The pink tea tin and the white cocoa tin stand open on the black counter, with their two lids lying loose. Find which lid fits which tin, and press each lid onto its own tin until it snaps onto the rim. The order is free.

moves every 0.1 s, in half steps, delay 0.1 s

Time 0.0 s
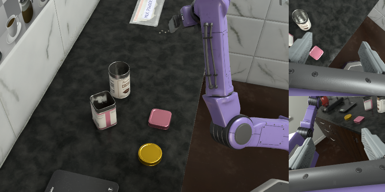C547 R640686535430517431434522572094e754680536 L536663472486576563596495527094e562692397

hold
L498504500
L485518501500494500500
L463544501498486498500
L437576499497476495500
L411612494495464493500
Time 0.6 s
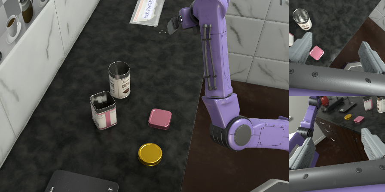C547 R640686535430517431434522572094e754680536 L533667472484577562595495531094e561696396

L395644484495454493500
L388674471497446495500
L389692453496440499500
Re500500500 L398704432498436502500e527610418
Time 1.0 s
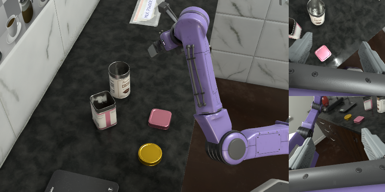C547 R640686536430517431434522572094e754680536 L516691470471579554583493555094e560711388

L414704413499434506500e549604404
L436694393500436510500e572584390
L461674382501440515500e588566390
L487648377501446516500e602540390
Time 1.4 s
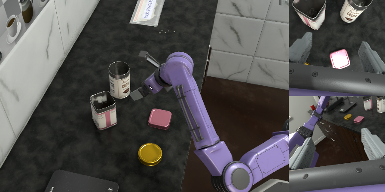C547 R640686535430517431434522572094e754680537 L501725455451578539557495582094e570726371

L507622379502452519500e611514398
L523594388502460519500e615494407
L534570405502468519500e610480423
L541550423503476515500e598470441
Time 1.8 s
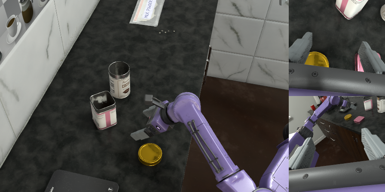C547 R640686535430517430434522572094e754680537 L502745435434571524534499594094e589728355

L541534441503484513500e585466456
L534522456502488511500e568468467
L524512472e545472479
L513506484
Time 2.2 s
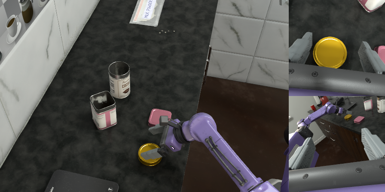C547 R640686535430517430434522572094e754679537 L509751425426565518524500597094e601722349

hold
L502500498500500500500
L500500500
hold
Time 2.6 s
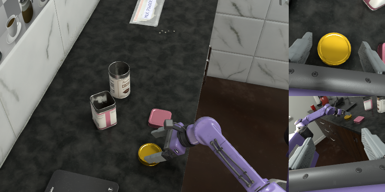C547 R640686535430517431434522572094e754680536 L510751424426564518523500597094e602721348

hold
L498516502
L494532501
L491544502
L489544502
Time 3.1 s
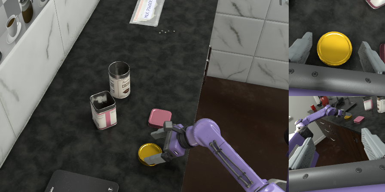C547 R640686535430517431434522572094e754680536 L509755424426564518523500597094e602722349

L493536503
L496526501
L500516500
hold
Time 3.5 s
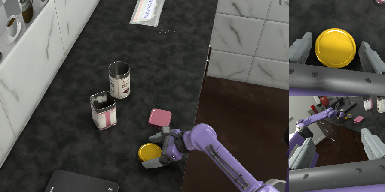C547 R640686535430517431434522572094e754680536 L508761425426564518523500597094e601723349

L500502500
hold
hold
L500498500502500500460
L500500500502500500460
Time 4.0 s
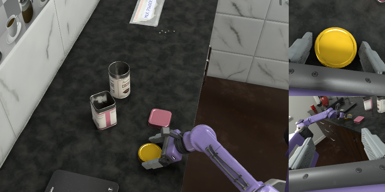C547 R640686535430517431434522572094e754680536 L508761425426564518523500597084e601723349

L500500500500500500460
L500500500500500500490
L498490508500500500490
L496472522500500500490
L491450541
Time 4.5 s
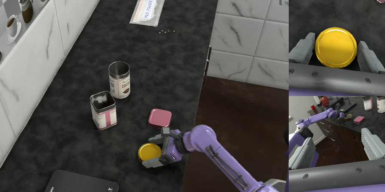C547 R640686535430517431434522572094e754680536 L508760425426564518523500597084e600723349

L485432560500504500500
L482420576500506500500
L480416588500510500500e417482544
Re500498500 L478416598500510500500e413480555
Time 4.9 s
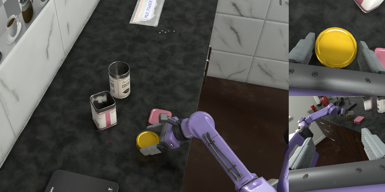C547 R640686535430517431434522572094e754680536 L505747437426565520526500597083e589721355

L477420603500510500490
L476426607500510502490
L473430611500510502490
L472436615502510502500
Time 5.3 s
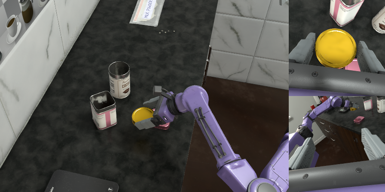C547 R640686535430517431434522572094e754680536 L501736452427565523531500595083e574719367

L473442619502510500500
L473450621502510500500
L472458623500512500500
L473468619500510502500
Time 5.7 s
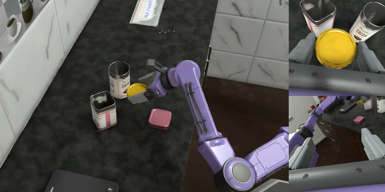C547 R640686535430517431434522572094e754680536 L497727472429565528536500593083e561718384

L475478611500510502500
L478488596
L482496576
L487500551
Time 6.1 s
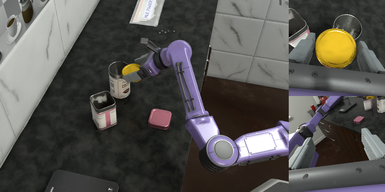C547 R640686535430517431434522572094e754680536 L492723490431565531541500591083e555717400

hold
L496500509
hold
L500500500
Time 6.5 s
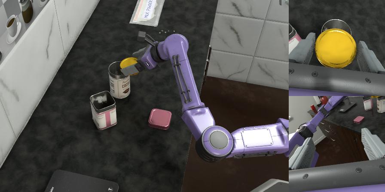C547 R640686535430517431434522572094e754680536 L491723495430564531541500591083e555717403

L500500500500502500500
hold
hold
L491498502503500507500
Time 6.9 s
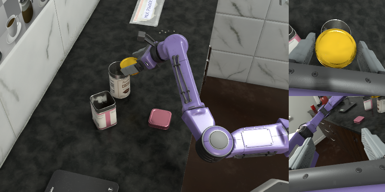C547 R640686535430517431434522572094e754680536 L491723495430564532542500591083e555717403

L482498507507500514500
L471498512510500522500
L464500517513500527500
L466504517512500529500
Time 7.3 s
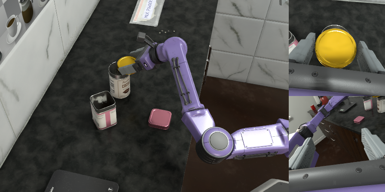C547 R640686535430517431434522572094e754680536 L487723497424555535542500591083e555718402

L470508514513500527500
L480510510512500523500
L489510506509500516500
L493516505
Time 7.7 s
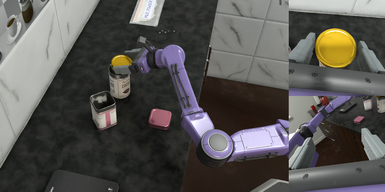C547 R640686535430517431434522572094e754680536 L483725499418542538542500591083e555719400

L495518503501500504500
L491516504
L487512505
L485508505497500493500
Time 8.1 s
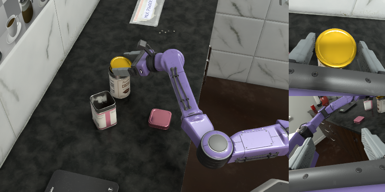C547 R640686535430517431434522572094e754680536 L481728499417541538542500591083e555720401

L489510506495500487500e494504521
L493510505491500482500e493502525
L495512503490500480500e495502525
L495512503490500480500
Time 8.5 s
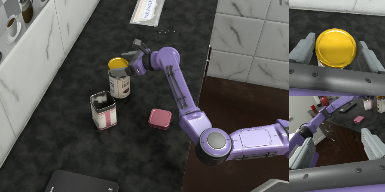C547 R640686535430517431434522572094e754680536 L480729500421549536542500591083e554720404

L496514501491500482500
L498514502495500487500
L500514500496500491500
L502512498
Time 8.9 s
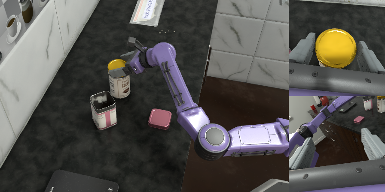C547 R640686535430517431434522572094e754680536 L479732500426558534542500591083e554720407

hold
hold
hold
hold
L500500502500500500511
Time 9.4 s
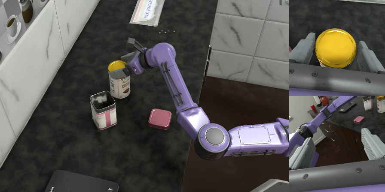C547 R640686535430517431434522572094e754680536 L480732500426558534542500591083e554720407

hold
hold
hold
L500492498
L500482498
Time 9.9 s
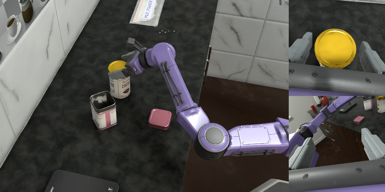C547 R640686535430517431434522572094e754680536 L480732500426558534542500591094e554720407

L500474498
L502472498
L502476498
hold
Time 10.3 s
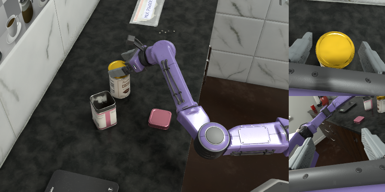C547 R640686535430517431434522572094e754680536 L480728500426558534542500591094e554719408

hold
hold
hold
L500500500500500500460
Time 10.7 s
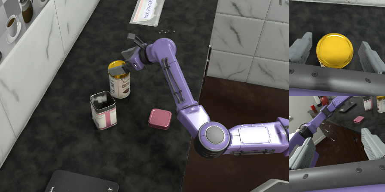C547 R640686535430517431434522572094e754680536 L480727500426558534542500591094e554719408

L500500500500500500460
L500500500500500500460
L500500500500500500460
hold
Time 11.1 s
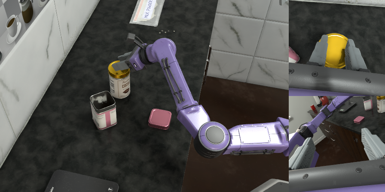C547 R640686535430517431434522572094e754680536 L480727500426558534542500591013e554719408

hold
L502504500
L500510500
L500522500
L496532501500500498500
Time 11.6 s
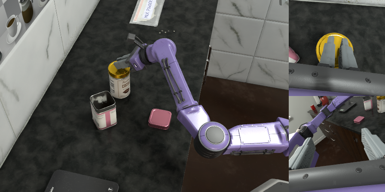C547 R640686535430517431434522572094e754680536 L480728500426558534542500591014e554719408

L495540503499500496500
L491552504
L489556504495500493500
L485556503
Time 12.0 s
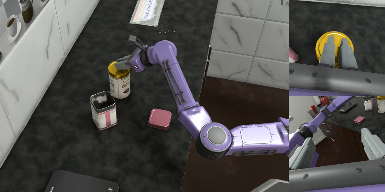C547 R642686535430517431434522572094e754680536 L480729500425556535542500591014e554719407

L487546501
L492526500495498493500
L494512501
L494502501497500495500
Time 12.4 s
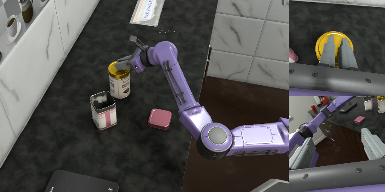C547 R641686535430517431434522572094e754680536 L481729500425557534542500591014e554719407

L498496500
L502494498
L505492497
L507492497
